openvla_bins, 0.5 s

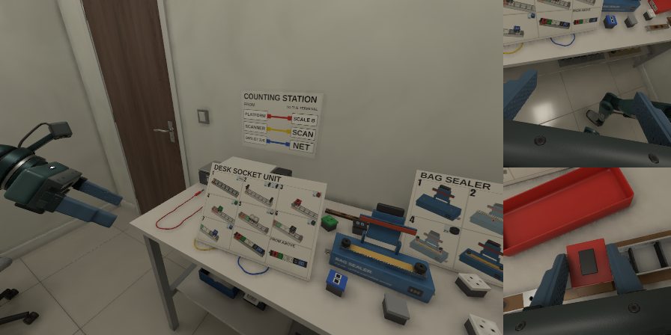R 751 373 267, 36 44 82, 86 20 -48, 44. L -263 75 375, 72 51 47, 48 13 -87, 110. Base. Camera 565, 0 -91 -41

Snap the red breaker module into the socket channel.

127 130 129 130 124 127 89 128 128 128 128 128 128 255 128 128 128
